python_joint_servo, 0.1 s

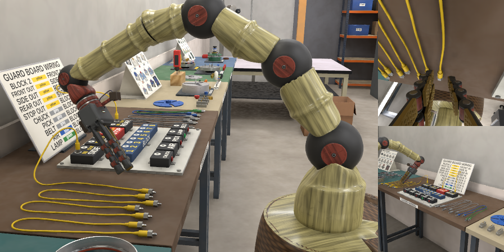R joints 32 33 19 69 10 99 -11, 508 -235 931, -44 48 -76, -45 -85 -28, 24. Torso joints 91. Base. Camera 573 812 1322, -22 -94 -27, -97 22 1
arm.servo_j([0.552, 0.568, 0.324, 1.207, 0.182, 1.725, -0.197])
arm.gripper.move(0.024)
torso.move(0.091)
base.move(0.000, 0.000, 0.000)

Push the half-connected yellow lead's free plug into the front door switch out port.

arm.servo_j([0.553, 0.544, 0.338, 1.237, 0.186, 1.706, -0.195])
